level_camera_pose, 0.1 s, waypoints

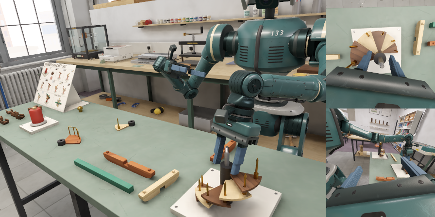R 106 223 984, 65 7 -75, -69 -36 -63, 110. L 130 364 529, -25 95 -16, -55 -1 83, 50. Base. Camera 498, -3 35 94, 100 8 0
R527556496565507425431464437110 L532591382475595484445499583050 B500500500

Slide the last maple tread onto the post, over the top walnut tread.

L537574389474595484445499583054
